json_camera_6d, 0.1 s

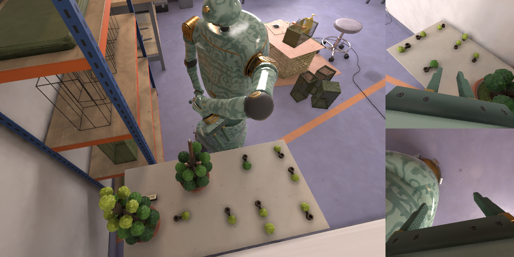R 63 -183 1772, 6 56 83, -64 -61 46, 110. L 153 64 908, 53 82 23, -75 58 -32, 35. Base. Camera 1715, -5 -55 -83
{"right": {"position": [0.063, -0.183, 1.772], "rotation": [-0.766, 0.555, -0.323, -0.640, -0.614, 0.462], "gripper": 0.110}, "left": {"position": [0.153, 0.064, 0.908], "rotation": [0.395, 0.003, -0.919, -0.750, 0.579, -0.321], "gripper": 0.035}, "base": [0.000, 0.000, 0.000]}

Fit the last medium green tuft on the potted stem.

{"right": {"position": [0.063, -0.183, 1.772], "rotation": [-0.766, 0.555, -0.323, -0.640, -0.614, 0.462], "gripper": 0.110}, "left": {"position": [0.173, 0.074, 0.929], "rotation": [0.475, -0.054, -0.878, -0.638, 0.666, -0.387], "gripper": 0.035}, "base": [0.000, 0.000, 0.000]}
